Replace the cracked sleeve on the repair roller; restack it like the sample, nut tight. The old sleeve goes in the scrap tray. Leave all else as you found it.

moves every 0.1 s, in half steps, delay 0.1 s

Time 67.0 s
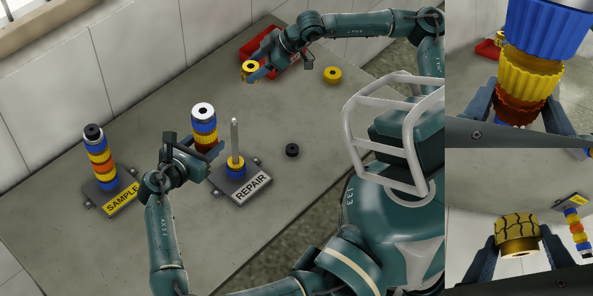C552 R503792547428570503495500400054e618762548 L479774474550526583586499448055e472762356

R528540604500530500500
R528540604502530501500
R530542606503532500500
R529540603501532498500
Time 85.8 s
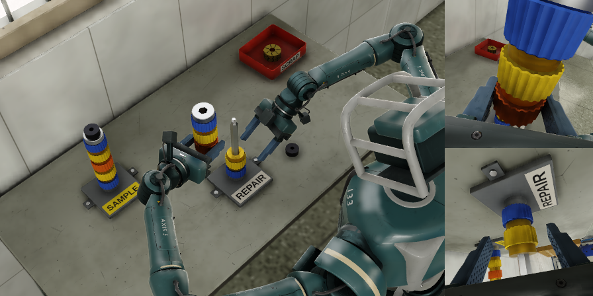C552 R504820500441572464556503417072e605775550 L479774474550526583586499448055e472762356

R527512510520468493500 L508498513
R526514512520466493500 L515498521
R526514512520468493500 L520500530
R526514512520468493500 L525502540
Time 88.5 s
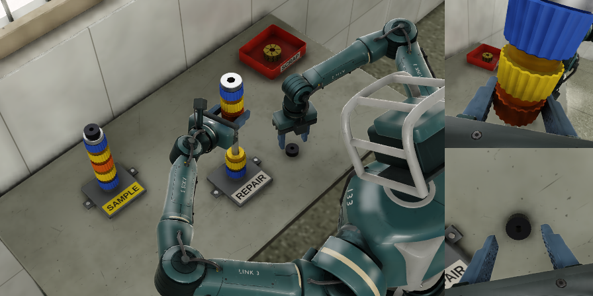C552 R533834516500600500593500538058e600771549 L495777500550525583586499448055e469758379

hold
hold
L501496498
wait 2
R501506498 L503498500
R501516498e494500498 L503504500
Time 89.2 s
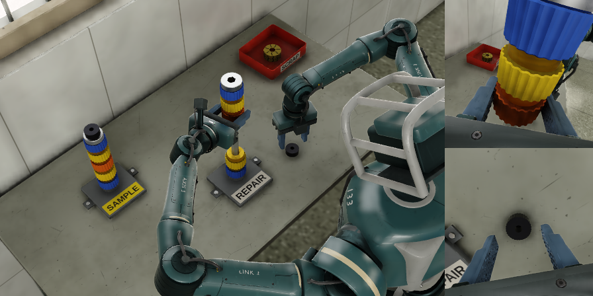C552 R533835516499600500593501538058e600771549 L495777500550525583586499448055e469758379

R501530498 L503512500
R500536500 L501518498
R500532500 L501522498
R500522500500500500460 L501524498
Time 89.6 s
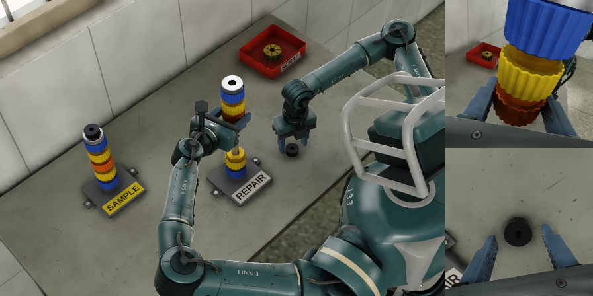C552 R533841515500600500593500538058e599773549 L495780500550525583586499448055e468761379

R501512498500500500460 L501526498
R501502498500500500460 L501526498
R501498498500500500460 L501528498
R500498500500500500463 L501532498
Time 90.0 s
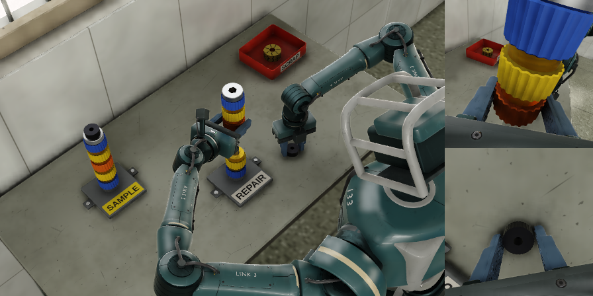C552 R533843515500600500593500538037e599774549 L495787500550525583586499449055e467765379

L501536498
L501538498
L503540500e496522505
L503540500e497522508
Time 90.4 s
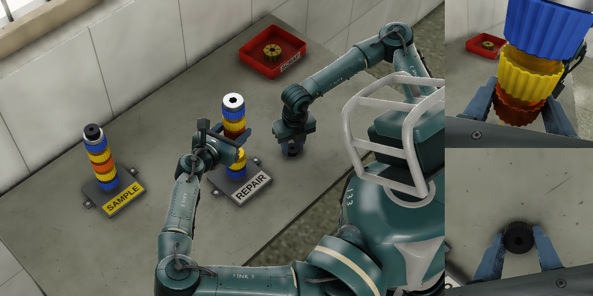C552 R533843515500600500593500538037e599774549 L495796500550525583586499449055e466770380

L501542498
L501540498
L501538498
L501536498
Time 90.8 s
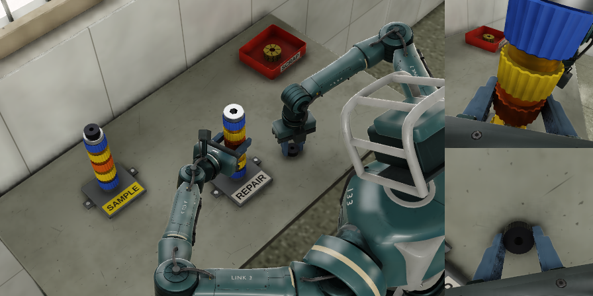C552 R533843515500600500593500538037e599774549 L495805500550526583586499449055e465775380

L501532498
L503524500
L503514500
L501506498
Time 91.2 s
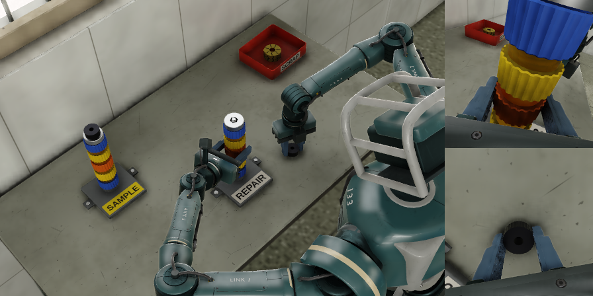C552 R533843515500600500593500538037e599774549 L495813500550526583586499449055e465781381

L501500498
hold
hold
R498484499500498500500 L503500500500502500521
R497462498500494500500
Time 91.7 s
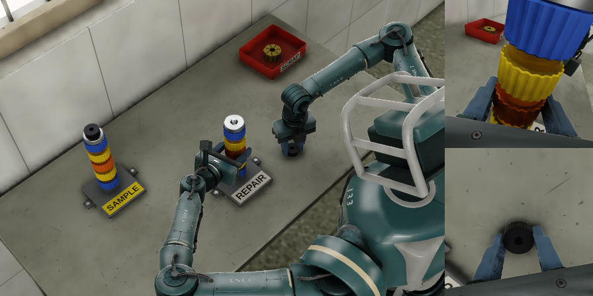C552 R533843515500600500592500538037e599773549 L495814500550526583586499449055e465782381

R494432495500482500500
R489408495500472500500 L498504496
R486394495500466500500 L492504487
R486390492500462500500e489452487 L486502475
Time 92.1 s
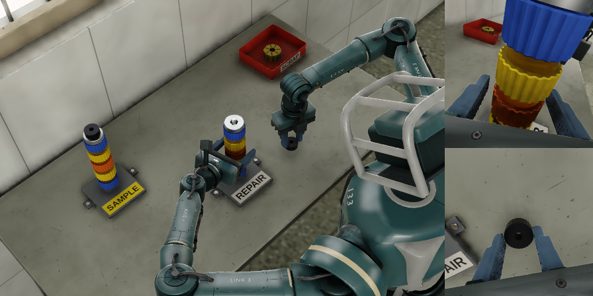C552 R531827514499600500585501552035e599766548 L495814499550526582585500448076e465782380

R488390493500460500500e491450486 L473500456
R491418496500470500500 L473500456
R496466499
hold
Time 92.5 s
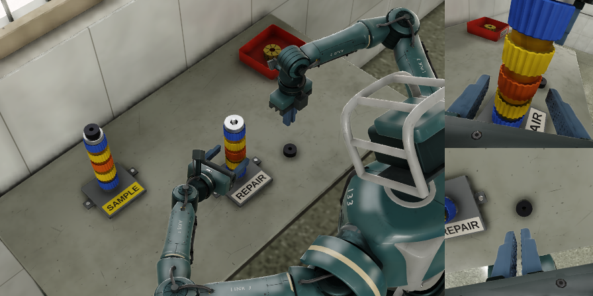C552 R529807513499600500570501571000e597759545 L490814491550526583586500448076e466782373

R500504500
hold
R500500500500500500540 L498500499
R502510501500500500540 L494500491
